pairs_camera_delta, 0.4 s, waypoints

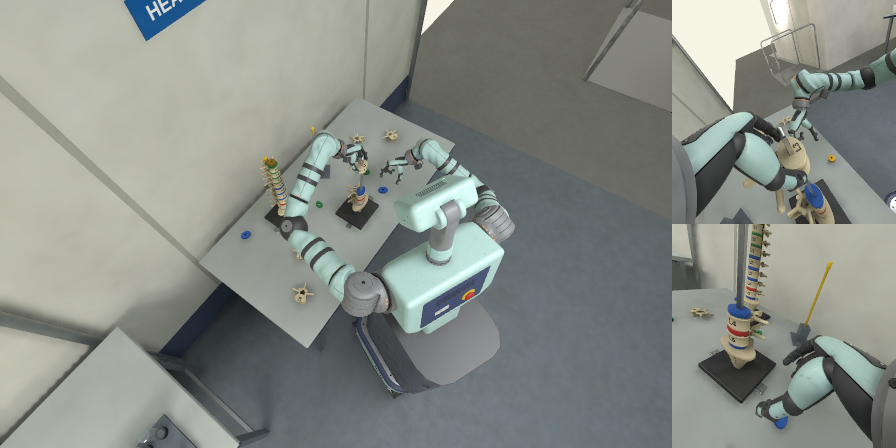R 225 -192 1449, -22 78 59, -89 -40 20, 41, tips 13 3 105, 12 76 105, 6 36 62. L 92 -215 1253, 38 63 68, -58 73 -35, 27, tips 13 -11 104, 13 -65 105, 5 -38 53. Base. Camera 2056, -4 -46 -89

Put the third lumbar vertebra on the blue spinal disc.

R: position x=+0 y=+1 z=-1 rotation rx=-0.2 ry=+0.0 rz=-0.3 thumb thumb_x=+0 thumb_y=+0 thumb_z=+0 index index_x=+0 index_y=+0 index_z=+0 middle middle_x=+0 middle_y=+0 middle_z=-1 | L: position x=+3 y=+42 z=+80 grip=-15 thumb thumb_x=+1 thumb_y=-17 thumb_z=-3 index index_x=+2 index_y=+17 index_z=-3 middle middle_x=+0 middle_y=+0 middle_z=+0 | base forward=+0 left=+1 turn_left=+0.0
